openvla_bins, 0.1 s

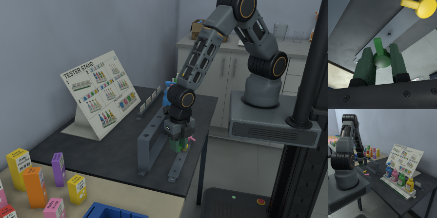R 50 129 964, -3 90 43, 81 -23 54, 25. Base. Camera 609, 2 -90 -44

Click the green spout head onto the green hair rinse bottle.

131 114 140 127 148 136 41 128 128 128
